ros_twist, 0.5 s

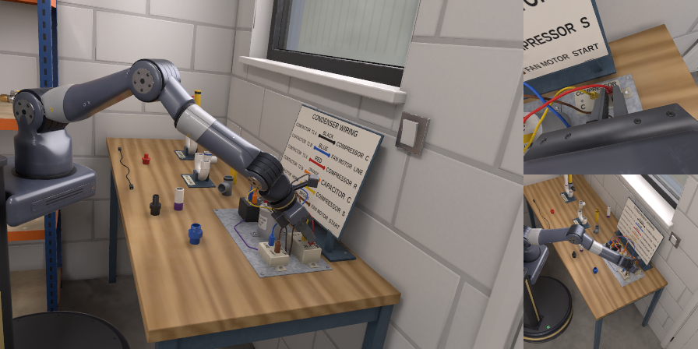R 171 -746 74, 45 -48 -76, -73 -69 0, 11. Base. Camera -787 -927 517, 90 31 -30, 36 -93 12

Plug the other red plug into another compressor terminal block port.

twist: {linear: {x: 0.000, y: 0.001, z: -0.027}, angular: {x: 0.02, y: 0.02, z: 0.01}}
gripper: {position: 0.000}
cmd_vel: {linear: {x: 0.000, y: 0.000}, angular: {z: 0.000}}
